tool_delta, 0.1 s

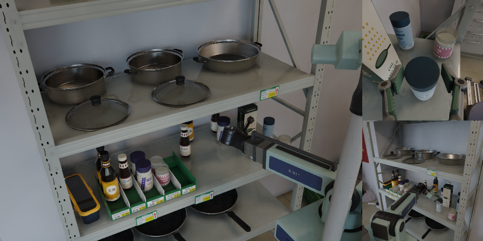R 326 966 1429, 67 47 58, 65 0 -76, 67. Base. Camera 1075, -2 51 86, 100 5 0

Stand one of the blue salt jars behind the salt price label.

R500500500500500500460
